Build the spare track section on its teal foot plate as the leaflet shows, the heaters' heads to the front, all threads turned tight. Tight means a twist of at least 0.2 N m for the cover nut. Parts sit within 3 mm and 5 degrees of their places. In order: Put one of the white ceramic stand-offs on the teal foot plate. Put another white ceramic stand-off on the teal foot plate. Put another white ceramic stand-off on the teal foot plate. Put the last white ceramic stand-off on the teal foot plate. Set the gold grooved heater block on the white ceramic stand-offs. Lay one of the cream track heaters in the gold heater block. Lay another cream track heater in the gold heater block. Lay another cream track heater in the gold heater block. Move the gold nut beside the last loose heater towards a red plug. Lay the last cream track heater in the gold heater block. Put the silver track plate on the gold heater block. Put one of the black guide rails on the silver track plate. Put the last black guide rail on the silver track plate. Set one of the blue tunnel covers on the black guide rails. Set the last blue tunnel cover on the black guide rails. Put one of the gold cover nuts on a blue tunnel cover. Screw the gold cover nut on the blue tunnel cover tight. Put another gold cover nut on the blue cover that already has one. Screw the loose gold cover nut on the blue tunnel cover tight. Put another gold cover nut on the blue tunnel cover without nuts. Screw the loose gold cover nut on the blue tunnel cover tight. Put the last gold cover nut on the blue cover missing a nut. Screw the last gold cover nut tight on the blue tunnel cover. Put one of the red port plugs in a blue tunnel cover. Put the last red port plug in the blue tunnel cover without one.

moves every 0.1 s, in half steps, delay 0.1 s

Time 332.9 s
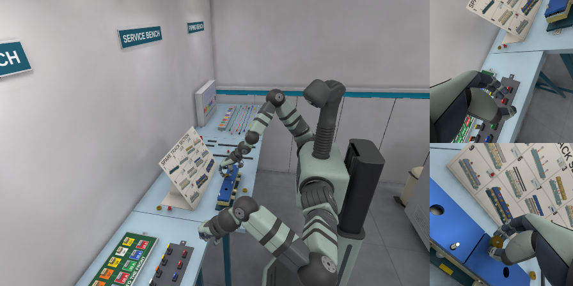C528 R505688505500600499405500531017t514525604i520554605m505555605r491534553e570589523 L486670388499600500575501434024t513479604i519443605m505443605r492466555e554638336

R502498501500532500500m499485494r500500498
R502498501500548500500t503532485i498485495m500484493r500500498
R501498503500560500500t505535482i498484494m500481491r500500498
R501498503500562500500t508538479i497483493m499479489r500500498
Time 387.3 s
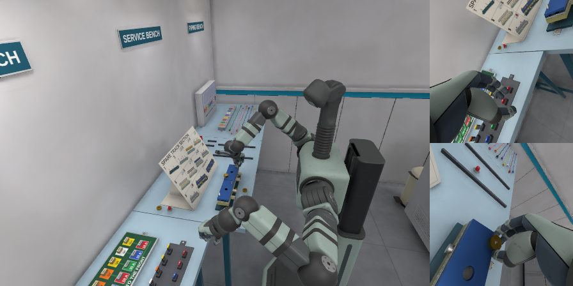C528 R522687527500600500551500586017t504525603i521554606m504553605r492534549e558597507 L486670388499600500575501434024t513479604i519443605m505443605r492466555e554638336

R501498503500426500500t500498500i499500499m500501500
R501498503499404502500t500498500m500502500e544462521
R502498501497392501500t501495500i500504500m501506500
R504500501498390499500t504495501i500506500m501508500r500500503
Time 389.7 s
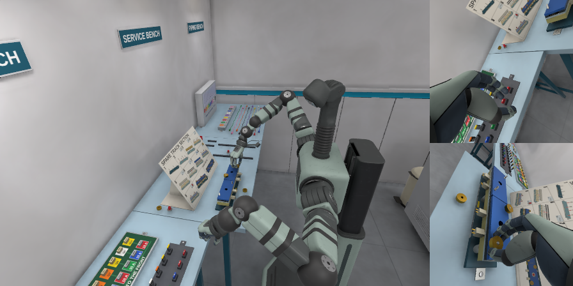C528 R522688526500600499422499437017t511524604i521554605m505555605r492533553e597604563 L486670389499600500575501434024t513479604i519443605m505443605r492466555e554638335

R502498501500604500500t506519494m500490496r500500498e484468468
R501500503500600500500t509518494m500489496r500500498e462480471
R502498501500594500500t512518494r500500498e439480458
R504498501500592500500
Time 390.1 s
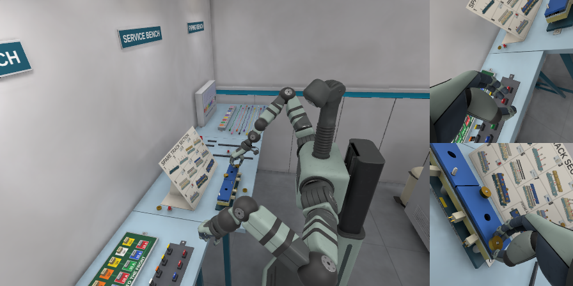C528 R522688527501600499401501516014t504527603i521554605m505552604r492534550e591597555 L486670389499600500575501434024t513479604i519443605m505443605r492466555e554638336

R503498497500590500500t515517494i497488496m500493497r500501498e415452389
R502498490500596500500m500497499
R500498489500606500500t508516495m500496499r500501498
R498498489500610500500
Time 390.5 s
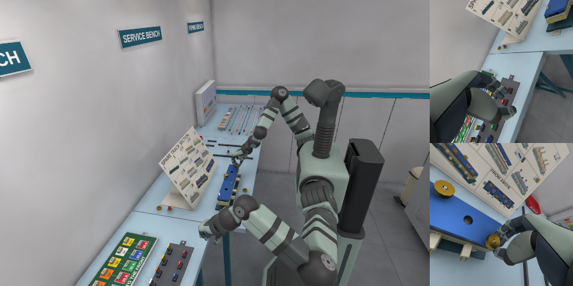C528 R523688528500600499437501578003t505534601i520552605m505546602r492535548e574589531 L487669389499600500575501434024t513479604i519443605m505443605r492466555e554638336

R496496488500612500500t509513496i498488497m500497499r500501499
R495498490500612500500m500496499
R495500490500610500500t511509497i498488496m500495498r500501499e447532431
R496502488498598499500m500492497e457530439
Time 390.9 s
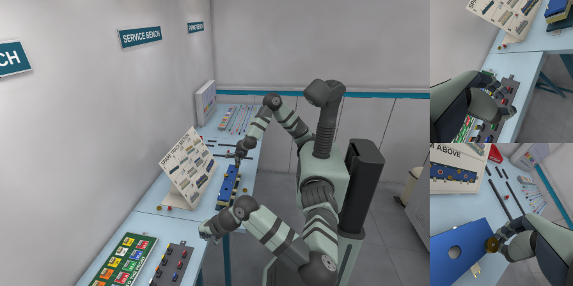C528 R523687528500600501505499600000t504542598i519548605m505548604r491536547e565592518 L487669389499600500575501434024t513479604i519443605m505443605r492466555e554638336

R494500487498580499500t510506499i499491497e466528453
R492500488497550501500t509500501i500495498m499494497r500500501e478520473
R492498488497520501500t507487505i500504500m499502499r500499504
R493498489498484499500t507475507i501512501m500509500r500498507
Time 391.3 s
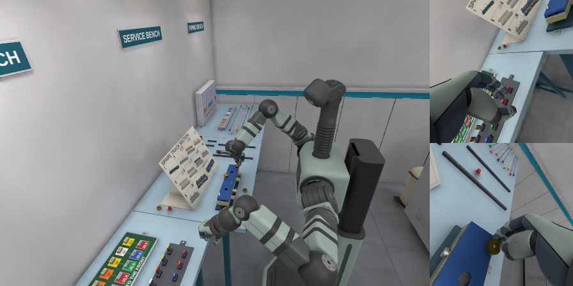C528 R523687528500600501553499585000t504546597i520547604m506551605r492536548e558597508 L487669389499600500575501434024t513479604i519443605m505443605r492466555e554638336

R491498490498452499500t507472508i500514502m500510501r500500506
R491500490496422500500t508467508i500510501r500499505
R491502490496402500500t510464507
R490504486496392499500t513462507
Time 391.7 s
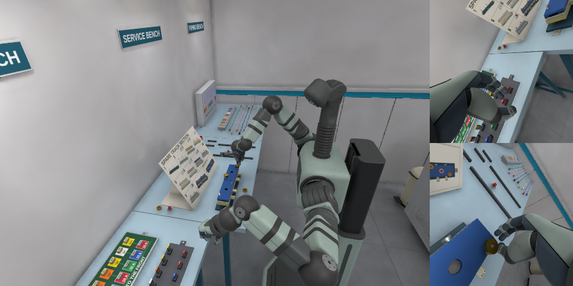C528 R524687529500600501514499599009t504539598i520560605m506560605r492534555e562593509 L487669389499600500575501434024t513479604i519443605m505443605r492466555e554638336

R491508484497388497500t515462506
R496512488499388497500t518466503e551480570
R503506499498390499500t504497501
R506500502497396501500t496514500
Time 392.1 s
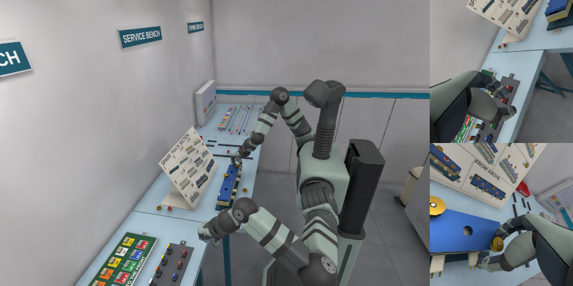C528 R522688526501600500429501570048t520500604i520561605m506560605r492534555e577585525 L486670388499600500575501434024t513479604i519443605m505443605r492466555e554638335

R507498503499402502500t494517500
R504498501499408502500t496511499
R500500500500410500500t498505500
R499500502500408500500
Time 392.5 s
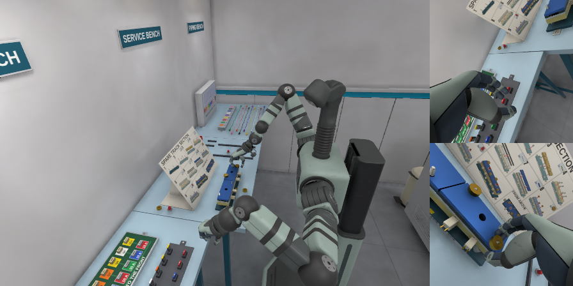C528 R522688526500600499401500515032t513516604i520561605m506561606r492534555e589590545 L487669389499600500575501434024t513479604i519443605m505443605r492466555e554638336

R501500503500400500500
R502500501500394500500
R502500501499390502500
R502500501499392502500
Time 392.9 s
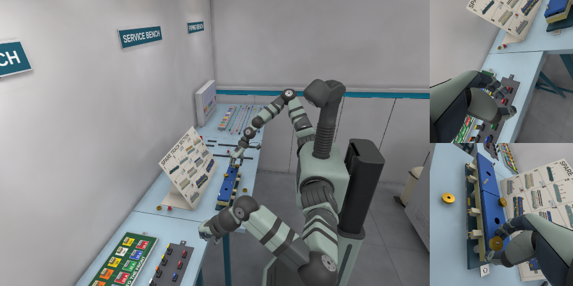C528 R522688526501600499418500443031t513517605i520561605m506561605r492534555e598601561 L487669389499600500575501434024t513479604i519443605m505443605r492466555e554638336

R502498501502406501500e452510493
R503498499502426501500
R504500500500458500500
hold
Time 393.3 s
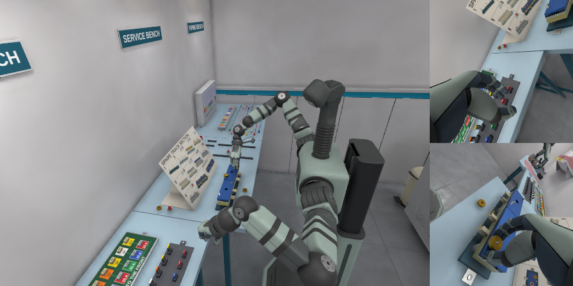C528 R522688526500600499470500405031t513517605i520561605m506561606r492534555e588604560 L486670388499600500575501434024t513479604i519443605m505443605r492466555e554638336

R504498500500498500500
hold
hold
hold
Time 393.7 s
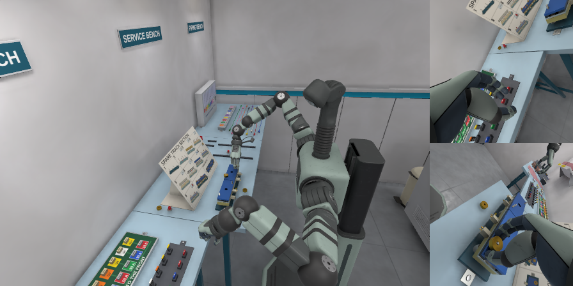C528 R522687526500600499471500404031t513517605i520561605m506561606r492534555e588604560 L487670388499600500575501434024t513479604i519443605m505443605r492466555e554638335

R500500500t500503500i500499500m500498500
Rt500506500i500495500m500494500
Rt500506500
Rt500506500i500495500m500494500
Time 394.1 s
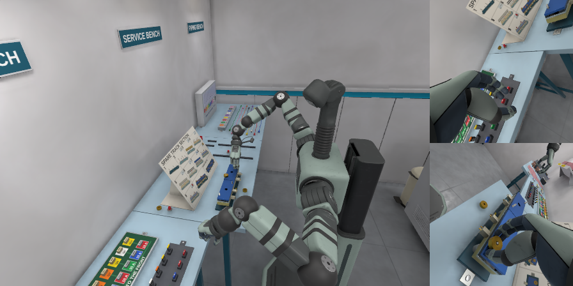C528 R522687526500600500471500404024t513521605i520558605m506557606r492534555e588604560 L486670388499600500575501434024t513479604i519443605m505443605r492466555e554638336

Rt500500499i500495500m500494500
Ri500495500m500499499
Rt500509498i500498499m500496498
Rt502521494i499494497m499492496r500500498
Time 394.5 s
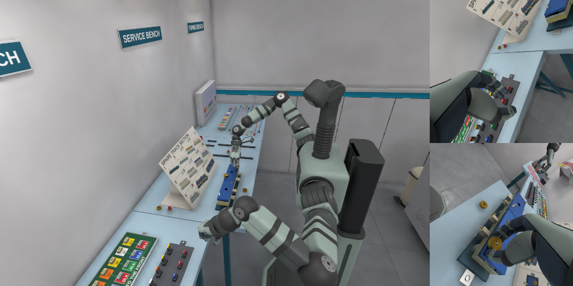C528 R522687526500600500471500404021t513521605i520554606m506554606r492534555e588604560 L486670388499600500575501434024t513479604i519443605m505443605r492466555e554638336

Rt503528490i498490496m499489495
Rm499489495r500500497
R503498499499504502500i499488496m500488495
R503498499500520500500t503525490i499488496r500500498
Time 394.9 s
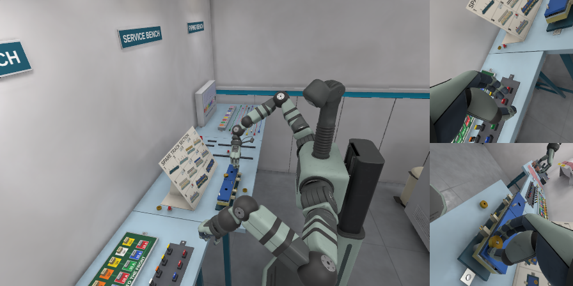C528 R522688526500600499470499405017t512524604i519555605m505553605r492534553e588604560 L486670389499600500575501434024t513479604i519443605m505443605r492466555e554638336

R503498499500538500500t504527489i498487496r500500498
R503498499500558500500t505528488m499487494r500500498
R503498499500572500500r500500498
R502498501500576500500t509528488r500501498
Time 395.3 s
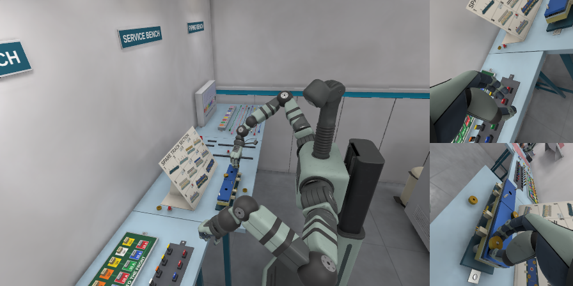C528 R522688526500600499440500420016t507525604i520553605m506554605r492534550e593604562 L487670389499600500575501434024t513479604i519443605m505443605r492466555e554638336

R500498500500576500500t512528488m498485493r500501498
R499498502500578500500t515528489r500501498
R499498502500578500500t518528489m498484493
R502498501500578500500
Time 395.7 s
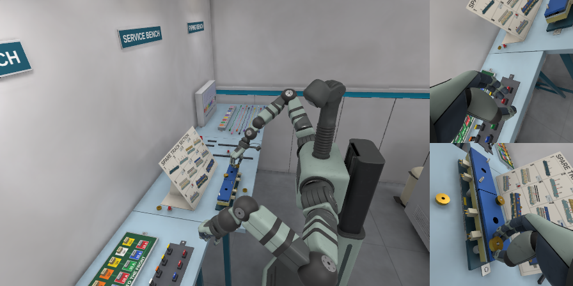C528 R522688526500600499406500465013t502527603i521553605m505553605r492535548e598601561 L486670388499600500575501434024t513479604i519443605m505443605r492466555e554638336

R505498493500578500500t519526489i497487495m500490495r500501499
R506498489500578500500t511525489i498486495m500490495
R503498486500576500500
R500498483500576500500e428462390
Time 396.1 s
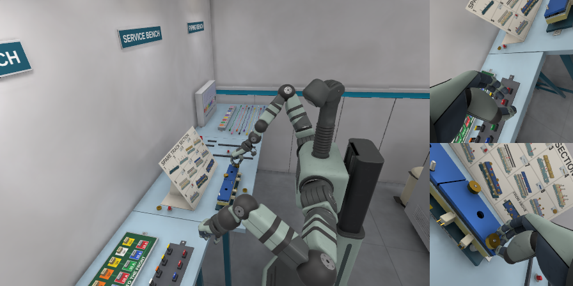C528 R522688528499600499405500531000t505539599i520552605m504544602r492536547e587589543 L486669389499600500575501434024t513479604i519443605m505443605r492466555e554638336

R502498484501574498500t510515494m500493498
R500498483498564499500m500492497
R499498485498550499500t511512495i497488496m500490496
R499496485498528499500t512512495i497488496m500488495
